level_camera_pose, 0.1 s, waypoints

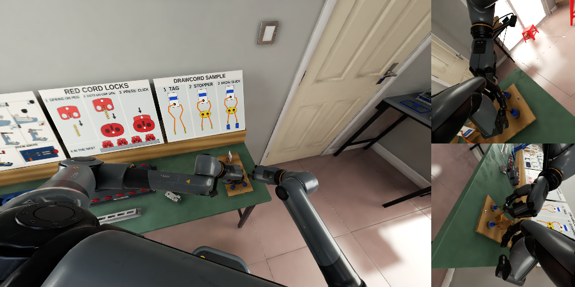R 204 600 330, 16 82 55, -96 0 28, 5, tips 17 31 108, 25 62 109, 6 43 75, -13 40 67. L 81 607 298, 4 99 11, -97 7 -23, 0, tips 16 -39 108, 24 -50 109, 6 -44 68, -13 -41 60. Base. Head 15 49. Camera 1456, 0 75 66, 100 0 0
R551650333516582555404500528005t500500500i500500500m500500500r500500500 L520652324504599511403507477000t500500500i500500500m500500500r500500500 B500500500 E500500

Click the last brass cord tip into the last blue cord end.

R551650332516582555404500528005t500499500 L520652324505599510403507477000t501496498i500503498 E498500
